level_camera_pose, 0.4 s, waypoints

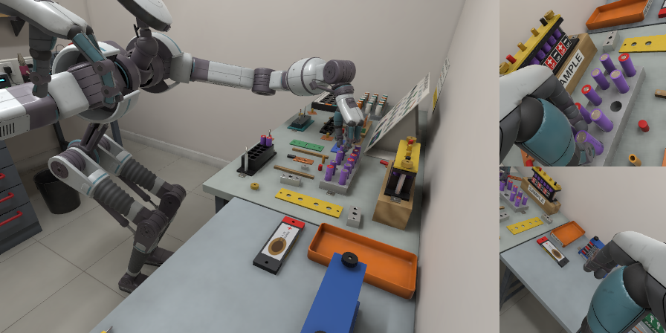R -299 136 499, 1 100 0, 98 -1 -19, 119, tips 21 -14 152, 30 130 154, 6 130 155. L 334 413 904, 0 100 0, -35 0 94, 4, tips 21 -40 152, 24 -76 154, 9 -53 88. Base. Camera 1296, 1 49 87, 100 -2 0
R425534375501600500598499481119t500500500i500500500m500500500 L583603476500600500465500594004t500500500i500500500m500500500 B500500500

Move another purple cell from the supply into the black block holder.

L580588476500600500465500594000t501489497i502511496m500500493
